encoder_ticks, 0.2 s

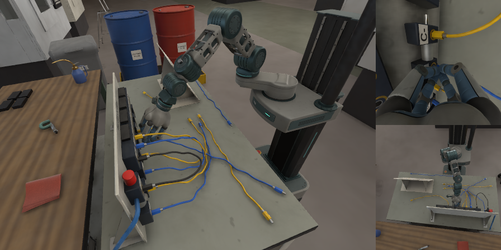R joints 41 -65 40 91 11 15 -122, 735 63 98, 57 4 -82, -63 66 -41, 1, tips 0 -7 158, 15 0 160, 0 13 160, -9 0 159. Torso joints 584. Base. Camera 693 653 632, -18 -74 -65, -96 28 -6
2516,1311,2502,3088,2178,2222,659,1,0,-7,158,15,0,160,0,13,160,-9,0,159,584,0,0,2048

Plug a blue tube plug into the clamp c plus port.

2525,1298,2495,3105,2182,2202,663,0,0,20,138,-28,0,126,0,-31,126,32,0,126,584,0,0,2048
